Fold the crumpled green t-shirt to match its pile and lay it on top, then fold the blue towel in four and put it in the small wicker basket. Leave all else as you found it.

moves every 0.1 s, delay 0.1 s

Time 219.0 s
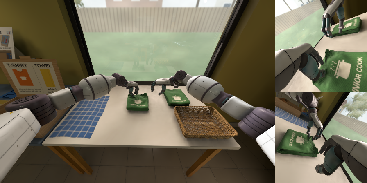C535 R544619420478597514417474549049t521523653i530593655m506593654e622574299 L493626422510599510433514427019t522461652i530423654m506420654e395567313 E500535

L500511500
L500511500t500502501
L500510501
L500507501
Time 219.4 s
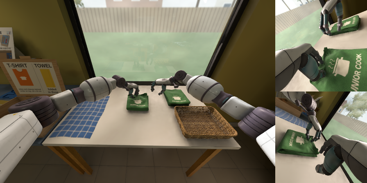C535 R544619420478597514417474549049t521523653i530593655m506593654e623574299 L493630422510599510433514428026t521465653i530419654m506419654e396569312 E500535

hold
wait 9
Lt500497500i500501500m500502500
Lt500494500i500504500m500504500
hold
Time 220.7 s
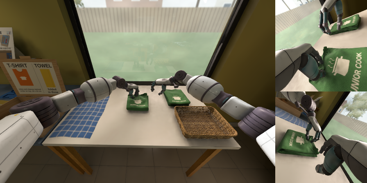C535 R544619420478597514417474549049t521523653i530593655m506593654e623574299 L493631422510599510433514427022t521463653i530420654m506420654e396570312 E500535

Lt500495500i500504500m500504500
Lt500495500i500504500m500504500
Lt500495500i500504500m500504500
Lt500495500i500504500m500504500
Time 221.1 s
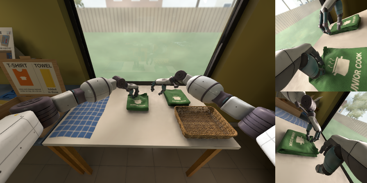C535 R544619420478597514417474549049t521523653i530593655m506593654e623574299 L493631422510599510433514427011t522457654i530425654m506425654e396570312 E500535

Lt500495500i500504500m500504500
Lt500495500i500504500m500504500
Lt500495500i500505500m500505500
Lt500495500i500505500m500505500
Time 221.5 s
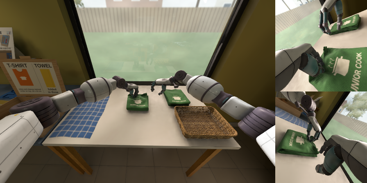C535 R544619420478597514417474549049t521523653i530593655m506593654e623574299 L493631422510599510433514427002t522452654i530429655m506429654e396570312 E500535

Lt500495500i500505500m500505500
Lt500494499i500506500m500505500
Li500507499m500505500
Lt500497499i500506499m500506500
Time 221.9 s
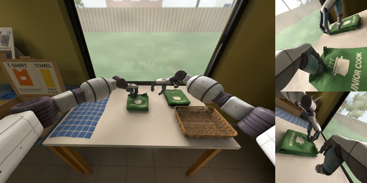C535 R544619420478597514417474549049t521523653i530593655m506593654e623574299 L493631422510599510433514427000t521451655i530432656m506435655e396570312 E500535

Lt501489497i500509497m500503499
Lt502478492i499515494m500505496
Lt503468487i499521491m501508494
Lt503468487m501508495
hold
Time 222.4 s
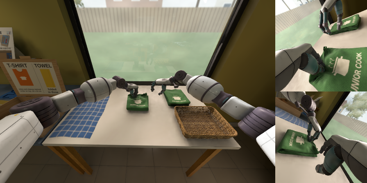C535 R544619420478597514417474549049t521523653i530593655m506593654e623574299 L493631422510599510433514427000t521449654i533436655m506437654e396570312 E500535

Li495515493
hold
hold
Li499516493
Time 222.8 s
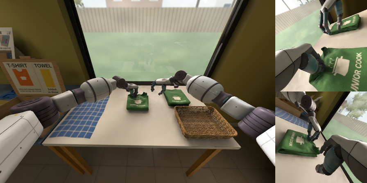C535 R544619420478597514417474549049t521523653i530593655m506593654e623574299 L493631422510599510433514427000t520447653i530438654m506436654e396570312 E500535

hold
hold
L500499501
L500496502
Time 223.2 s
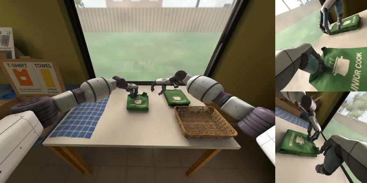C535 R544619420478597514417474549049t521523653i530593655m506593654e623574299 L493631422510599510433514427000t520446653i532439654m505435654e396570312 E500535

L500493503
L499492504e501492503
L499492505
L499491505
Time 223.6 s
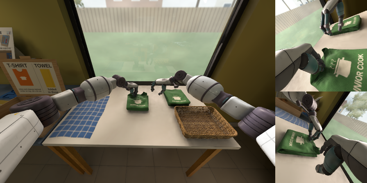C535 R544618420478597514417474549049t521523653i530593655m506593654e623574299 L493629423510599510433514427000t520446653i532439654m506435654e397568313 E500535

L499493503
L499494503
hold
hold
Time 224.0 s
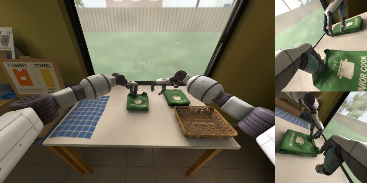C535 R544618420478597514417474549049t521523653i530593655m506593654e623574299 L492626425510599510433514427000t520446653i532439654m505435654e397566314 E500535

hold
hold
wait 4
L500500500500499501500
L500500503499498501500
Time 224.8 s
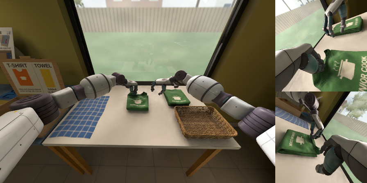C535 R544618420478597514417474549049t521523653i530593655m506593654e623574299 L492626425510599510433514427000t520446653i532439654m506435654e397566314 E500535

L500499506498496502500
L499500509496494503500
L498500511495492504500
L499500512495492505500
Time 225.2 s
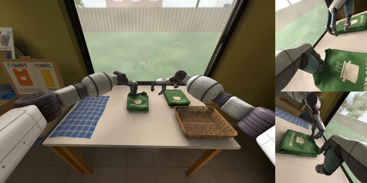C535 R544618420478597514417474549049t521523653i530593655m506593654e623574299 L491626428505600505439507421000t520446653i532439654m505435654e402564317 E500535

L499500512495492505500
L499501512495492504500
L499503512495492504500
L499505512494493504500
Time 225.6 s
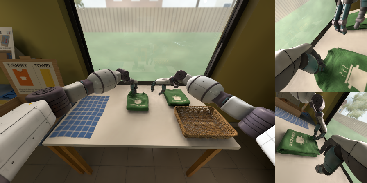C535 R544618420478597514417474549049t521523653i530593655m506593654e623574299 L490626433499600497449497414000t520446653i532439654m505435654e412561321 E500535

L499507512494493504500
L499510511495493503500
L500511509495494503500
L499512508495494504500
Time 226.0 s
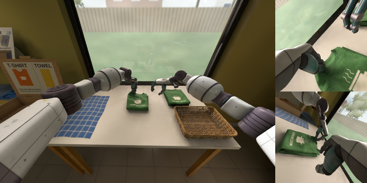C535 R544618420478597514417474549049t521523653i530593655m506593654e623574299 L490630438495599488458487410000t520446653i532439654m505435654e424561324 E500535

L499511507495494503500
L499509505496495502500
L500507503497497502500
hold
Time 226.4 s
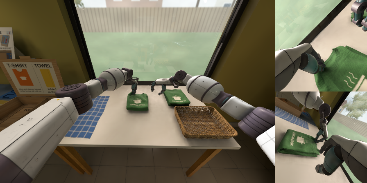C535 R544618420478597514417474549049t521523653i530593655m506593654e622574299 L489634440493598480465479409000t520446653i532439654m505435654e434561325 E500535

L500501500
hold
hold
Lt504474489i497515493
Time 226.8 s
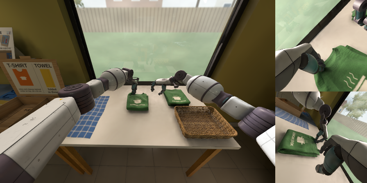C535 R544618420478597514417474549049t521523653i530593655m506593654e623574299 L489635440493598480465479409000t520446653i532439654m505435654e435561325 E500535

Lt503484493i497507496m501503497
Lt502505499i497491500m500491500
Lt501516500i497481501m500488500
Lt502516501i499482501m500486500
Lt501518501i499485500m500488500
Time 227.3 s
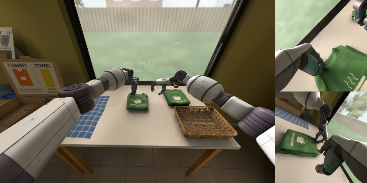C535 R544618420478597514417474549049t521523653i530593655m506593654e623574299 L489635440493598480465479409000t521450652i530431654m506428654e435561325 E500535

Lt500510500i499494500m500493500
Lm500497501
Lt500501500i500499500
Lm500501500
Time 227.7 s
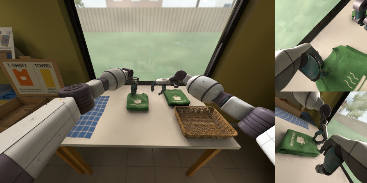C535 R544618420478597514417474549049t521523653i530593655m506593654e623574299 L489635440493598480465479409029t522466653i529418654m506417655e435561325 E500535

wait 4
Li500500501
R500500499t500497500i500503500m500503500 L500499502501499500500
Rt500494500i500505500m500506500 L500496504502499499500
R500500498 L499492504503500499500i501499500
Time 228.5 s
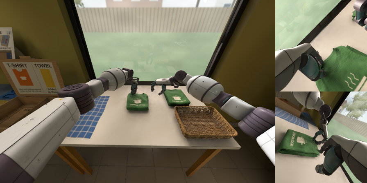C535 R544618420478597514417474549054t521521653i530596655m505595654e623574299 L489634441493598482466481408028t522466653i530417655m506418654e434561325 E500535

R500500497 L497488503504500499500i501500500e484493498
R500500494500500501500 L495484501506503497500e473493497
R499500491501499503500 L493481497507507496500i500501500
R498500487502499504500 L490478491508509495500
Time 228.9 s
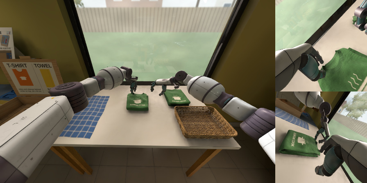C535 R543619417476596514417472549060t521518653i530598655m505599654e625575297 L488628441496599490460489409028t522466653i530417655m506418654e424559324 E500535

R498500484503499504500 L487475485508510495500
R497500482503498504500 L483476480508511495500
R496500481502498505500 L483480478508511495500
R496500482502499505500 L484487478507511494500e454504480
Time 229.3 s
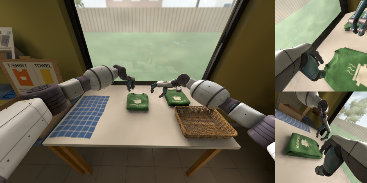C535 R542618410470594517418465546060t521518653i530598655m505599654e630579291 L482617434502600504447504416028t522466653i530418655m506418654e402559317 E500535

R496501483502499504500e511504487 L487495478506511493500e460508480
R497502484501498503500 L487500477506511493500
R497500485501498503500 L488501476505511492500
R497502485501499503500 L488503473505511492500
